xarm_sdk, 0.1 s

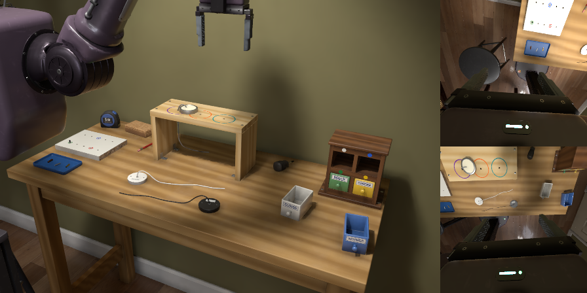R 409 -383 437, 0 0 -100, 0 -100 0, 110. L 338 312 326, 0 0 -100, 0 -100 0, 110. Camera -530 -768 646, 83 35 -44, 39 -92 1
right.set_servo_cartesian([408.7, -383.3, 436.7, -180.0, 0.1, 0.0])
right.set_gripper_position(850)
left.set_servo_cartesian([338.2, 312.4, 326.4, 180.0, 0.1, 0.0])
left.set_gripper_position(850)

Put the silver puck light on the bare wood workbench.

right.set_servo_cartesian([408.7, -382.8, 436.1, -180.0, 0.1, 0.0])
right.set_gripper_position(665)
left.set_servo_cartesian([338.1, 312.9, 326.9, 180.0, 0.1, 0.0])
